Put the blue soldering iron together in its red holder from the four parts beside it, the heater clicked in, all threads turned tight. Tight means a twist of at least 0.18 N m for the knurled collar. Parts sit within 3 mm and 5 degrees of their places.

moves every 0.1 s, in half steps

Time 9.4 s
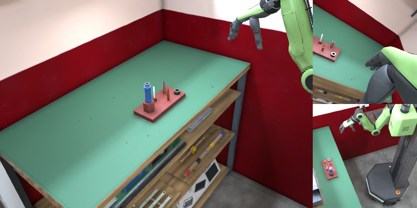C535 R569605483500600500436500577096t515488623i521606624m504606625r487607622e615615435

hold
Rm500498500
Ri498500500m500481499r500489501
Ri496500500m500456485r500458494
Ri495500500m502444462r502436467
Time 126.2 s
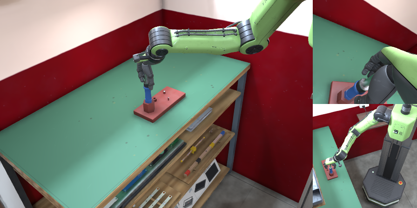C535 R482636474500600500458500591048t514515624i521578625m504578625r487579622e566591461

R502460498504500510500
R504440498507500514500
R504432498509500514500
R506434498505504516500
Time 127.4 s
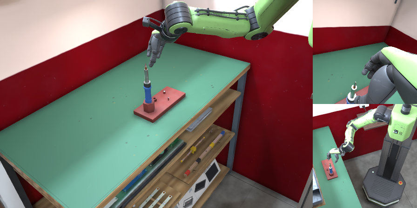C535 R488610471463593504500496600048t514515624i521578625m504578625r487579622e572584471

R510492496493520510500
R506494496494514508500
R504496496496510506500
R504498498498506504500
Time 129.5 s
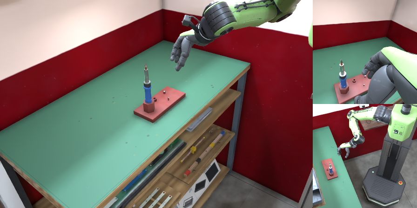C535 R508609458457590495489500599048t514515624i521578625m504578625r487579622e590574480

hold
hold
hold
hold
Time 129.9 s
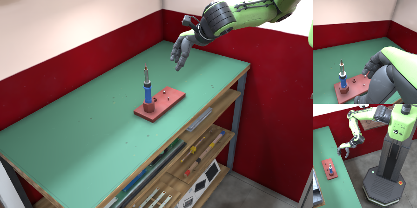C535 R508609458457590495489500599048t514515624i521578625m504578625r487579622e590574480

done
